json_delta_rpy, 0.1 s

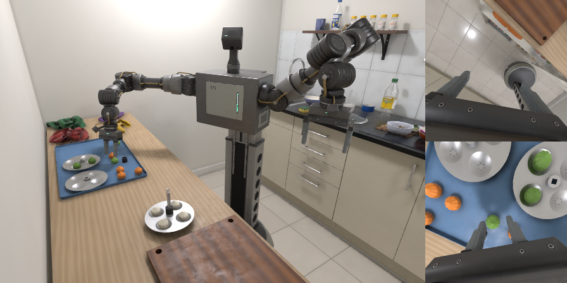R 497 -456 64, 20 5 -98, 25 -97 0, 44. L 388 527 320, 0 0 -100, 0 -100 0, 110. Base. Camera 1187 655 643, -76 -52 -39, -57 82 0

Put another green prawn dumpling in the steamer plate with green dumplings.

{"right": {"position": {"x": -0.9, "y": 1.0, "z": 0.2}}}
